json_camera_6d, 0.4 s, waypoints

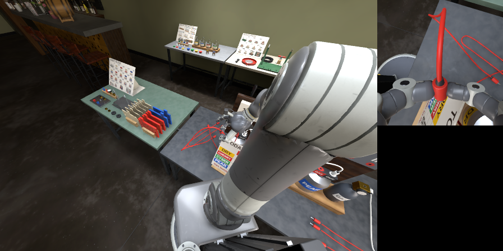R 179 48 691, -49 51 71, 26 -69 68, 11, tips 0 -18 156, 30 95 176, 0 17 159, -30 105 172. Base. Camera 1669, 0 -64 -77
{"arm": {"position": [0.179, 0.048, 0.691], "rotation": [-0.835, -0.510, -0.207, 0.255, -0.691, 0.676], "gripper": 0.011, "thumb": [0.000, -0.018, 0.156], "index": [0.030, 0.095, 0.176], "middle": [0.000, 0.017, 0.159], "ring": [-0.030, 0.105, 0.172]}, "base": [0.000, 0.000, 0.000]}

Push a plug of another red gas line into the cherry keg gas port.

{"arm": {"position": [0.263, 0.044, 0.669], "rotation": [-0.629, -0.734, -0.254, 0.569, -0.658, 0.494], "gripper": 0.000, "thumb": [0.000, -0.006, 0.150], "index": [0.030, 0.094, 0.177], "middle": [0.000, -0.004, 0.147], "ring": [-0.030, 0.107, 0.171]}, "base": [0.000, 0.000, 0.000]}
